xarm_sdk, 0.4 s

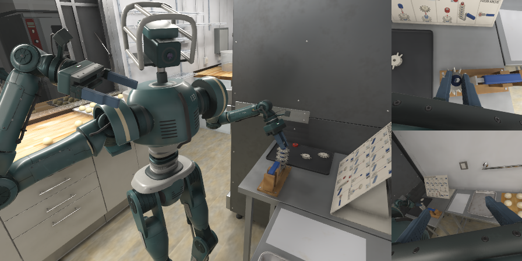R 230 -243 553, 67 64 -37, 67 -74 -8, 110. L 281 487 144, 58 -2 -81, -3 -100 0, 20. Base. Camera 721 -463 677, -68 60 -41, 68 73 -5
right.set_servo_cartesian([230.2, -242.9, 553.1, -167.0, -67.8, 29.9])
right.set_gripper_position(850)
left.set_servo_cartesian([281.0, 487.1, 144.1, 179.7, -35.7, -1.4])
left.set_gripper_position(158)
base.move(0.0, 0.0, 0.0)

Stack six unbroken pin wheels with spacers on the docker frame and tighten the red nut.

right.set_servo_cartesian([230.1, -243.0, 552.8, -167.0, -67.8, 29.9])
left.set_servo_cartesian([281.0, 487.1, 144.3, 179.7, -35.7, -1.4])
left.set_gripper_position(266)
base.move(-0.1, 0.0, 0.0)
